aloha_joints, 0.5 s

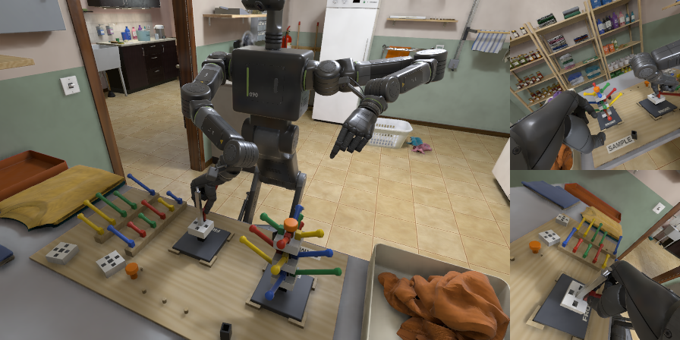R joints 81 -12 -99 46 65 -109 154, 525 5 131, 14 -1 -99, -7 -100 0, 0, tips 15 36 124, 16 58 125, 6 44 69, -10 40 61, -21 39 55. L joints 58 110 -60 137 80 -28 44, 355 330 312, 25 -35 -91, -97 0 -26, 18, tips 15 -24 124, 15 -69 125, 7 -43 74, -10 -40 66, -21 -39 59. Torso joints 374. Base. Camera 1061 395 644, -80 -34 -50, -40 92 2
[1.015, 1.919, -1.042, 2.386, 1.400, -0.494, 0.771, 0.18, 0.015, -0.024, 0.124, 0.015, -0.069, 0.125, 0.007, -0.043, 0.074, -0.010, -0.040, 0.066, -0.021, -0.039, 0.059, 1.413, -0.211, -1.729, 0.810, 1.140, -1.900, 2.692, 0.00, 0.015, 0.036, 0.124, 0.016, 0.058, 0.125, 0.006, 0.044, 0.069, -0.010, 0.040, 0.061, -0.021, 0.039, 0.055, 0.374, 0.000, 0.000, 0.000]

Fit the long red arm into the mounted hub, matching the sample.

[1.016, 1.919, -1.042, 2.387, 1.399, -0.494, 0.772, 0.19, 0.015, -0.023, 0.124, 0.015, -0.070, 0.125, 0.007, -0.043, 0.074, -0.010, -0.040, 0.066, -0.021, -0.039, 0.060, 1.391, -0.238, -1.737, 0.763, 1.128, -1.902, 2.715, 0.00, 0.020, 0.071, 0.104, 0.024, 0.022, 0.103, 0.006, 0.044, 0.069, -0.010, 0.040, 0.061, -0.020, 0.038, 0.054, 0.374, 0.000, 0.000, 0.000]
